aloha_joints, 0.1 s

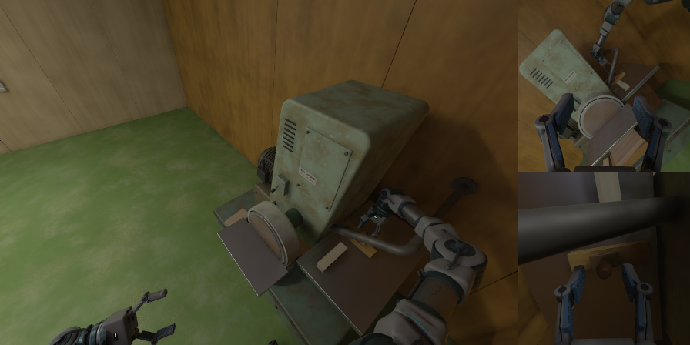R joints 93 80 -114 61 -70 76 60, 379 -669 116, -3 16 -99, 99 12 -1, 52. L joints 16 82 -38 133 -8 43 -151, 290 137 314, 0 -100 1, -71 0 -70, 80. Torso joints 432. Base. Head -20 41. Camera 70 -31 922, 70 -26 -66, -34 -94 0
[0.281, 1.433, -0.661, 2.322, -0.146, 0.749, -2.637, 0.83, 1.618, 1.393, -1.986, 1.057, -1.225, 1.328, 1.041, 0.54, 0.432, 0.000, 0.000, 0.000, -0.349, 0.722]

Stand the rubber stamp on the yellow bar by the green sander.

[0.281, 1.433, -0.660, 2.323, -0.146, 0.749, -2.637, 0.83, 1.689, 1.428, -1.947, 1.096, -1.286, 1.420, 1.072, 0.54, 0.432, 0.000, 0.000, 0.001, -0.349, 0.722]
